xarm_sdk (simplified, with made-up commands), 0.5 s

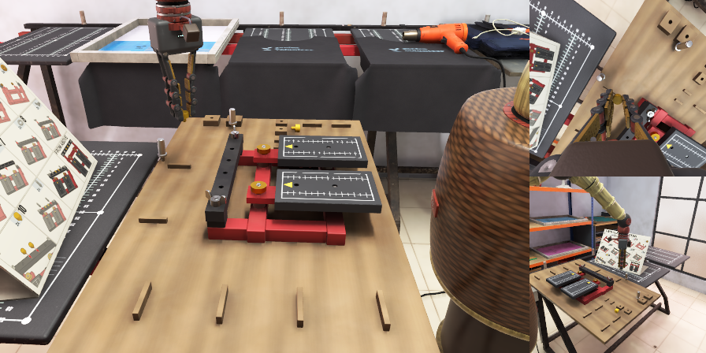R 715 -66 142, 1 0 -100, -71 -71 0, 18. Camera 370 729 461, 18 -85 -50, -98 -21 -1
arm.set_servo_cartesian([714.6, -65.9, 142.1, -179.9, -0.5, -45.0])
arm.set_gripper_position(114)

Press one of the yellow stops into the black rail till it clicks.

arm.set_servo_cartesian([630.6, 24.9, 143.3, -180.1, 0.1, -45.0])
arm.set_gripper_position(63)
